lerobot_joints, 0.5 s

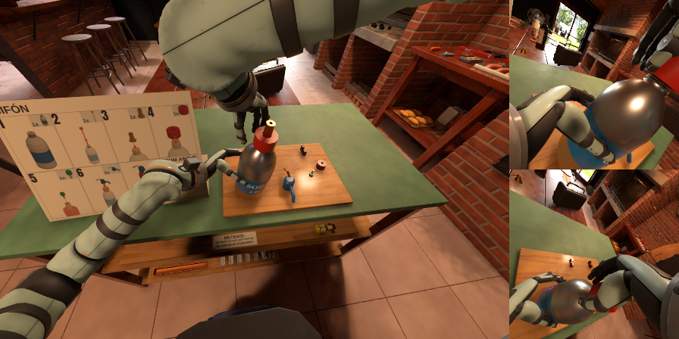R joints 150 39 -112 102 138 -104 159, 498 -54 235, 0 0 -100, 68 -73 0, 31, tips 13 17 104, 20 61 105, 5 61 106. L joints 48 33 -32 114 68 -49 90, 505 -47 123, -19 -93 -30, -98 18 4, 77, tips 5 11 102, 21 -77 107, 4 -80 106. Torso joints 157. Base. Camera 205 -12 464, 64 -12 -76, -14 -99 4
{"right_j1.pos": 150.1, "right_j2.pos": 39.1, "right_j3.pos": -111.8, "right_j4.pos": 101.7, "right_j5.pos": 137.9, "right_j6.pos": -104.4, "right_j7.pos": 158.7, "right_grip.pos": 38, "right_thumb_x.pos": 12.7, "right_thumb_y.pos": 17.4, "right_thumb_z.pos": 104.1, "right_index_x.pos": 19.9, "right_index_y.pos": 60.6, "right_index_z.pos": 105.1, "right_middle_x.pos": 5.5, "right_middle_y.pos": 61.2, "right_middle_z.pos": 105.9, "left_j1.pos": 47.8, "left_j2.pos": 32.7, "left_j3.pos": -32.3, "left_j4.pos": 113.8, "left_j5.pos": 67.9, "left_j6.pos": -49.0, "left_j7.pos": 90.1, "left_grip.pos": 95, "left_thumb_x.pos": 4.5, "left_thumb_y.pos": 10.8, "left_thumb_z.pos": 101.9, "left_index_x.pos": 20.6, "left_index_y.pos": -77.1, "left_index_z.pos": 106.6, "left_middle_x.pos": 4.0, "left_middle_y.pos": -79.9, "left_middle_z.pos": 106.1, "t1.pos": 156.6, "forward.pos": 0.0, "left.pos": 0.0, "turn_left.pos": 0.0}

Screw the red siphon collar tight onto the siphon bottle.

{"right_j1.pos": 150.0, "right_j2.pos": 39.2, "right_j3.pos": -111.7, "right_j4.pos": 102.0, "right_j5.pos": 137.9, "right_j6.pos": -104.2, "right_j7.pos": 158.7, "right_grip.pos": 72, "right_thumb_x.pos": 12.6, "right_thumb_y.pos": 4.8, "right_thumb_z.pos": 104.1, "right_index_x.pos": 19.9, "right_index_y.pos": 73.5, "right_index_z.pos": 105.2, "right_middle_x.pos": 3.5, "right_middle_y.pos": 78.3, "right_middle_z.pos": 105.0, "left_j1.pos": 47.8, "left_j2.pos": 32.5, "left_j3.pos": -32.2, "left_j4.pos": 113.8, "left_j5.pos": 67.4, "left_j6.pos": -49.3, "left_j7.pos": 90.8, "left_grip.pos": 77, "left_thumb_x.pos": 10.4, "left_thumb_y.pos": -17.3, "left_thumb_z.pos": 105.2, "left_index_x.pos": 17.8, "left_index_y.pos": -58.0, "left_index_z.pos": 106.7, "left_middle_x.pos": 3.2, "left_middle_y.pos": -70.9, "left_middle_z.pos": 106.1, "t1.pos": 156.6, "forward.pos": 0.0, "left.pos": 0.0, "turn_left.pos": 0.0}
